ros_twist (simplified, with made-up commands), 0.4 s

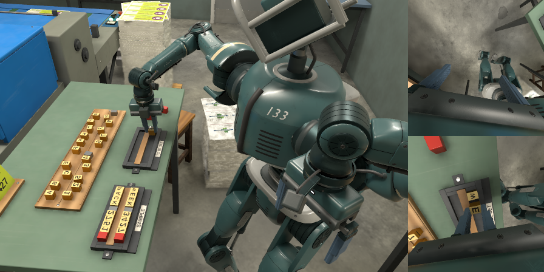R 233 -432 934, -9 6 -99, -83 55 10, 23. L 223 273 1192, 0 0 -100, 0 -100 0, 110. Base. Camera 548 459 1639, -41 -67 -62, -87 50 4

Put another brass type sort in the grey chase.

right_twist: {linear: {x: -0.006, y: -0.011, z: -0.022}, angular: {x: 0.01, y: -0.02, z: 0.00}}
right_gripper: {position: 0.015}
left_twist: {linear: {x: 0.000, y: 0.000, z: 0.000}, angular: {x: 0.00, y: 0.00, z: 0.00}}
left_gripper: {position: 0.110}
cmd_vel: {linear: {x: 0.000, y: 0.000}, angular: {z: 0.000}}
